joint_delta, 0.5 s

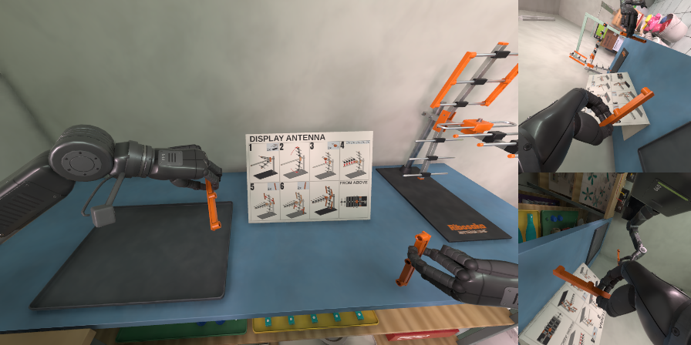R joints -3 49 30 125 116 -70 -123, 397 -269 161, 85 42 -33, -44 90 0, 8, tips 16 35 124, 24 58 126, 7 58 125, -10 43 56, -22 42 51. L joints 72 68 -42 124 94 -56 -29, 463 188 238, 52 -14 -85, -22 93 -29, 8, tips 16 -34 124, 24 -58 124, 7 -57 125, -10 -43 56, -22 -42 51. Torso joints 213. Base. Head 9 29. Camera 144 13 515, 80 13 -58, 15 -99 -2

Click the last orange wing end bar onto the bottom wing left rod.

R500500500500500500499492t503516494i498491497m499494497r500499501l501500500 L508485497508475500525492t500486495i499507498m499508496r500500500l501500500 B500500500 E499499
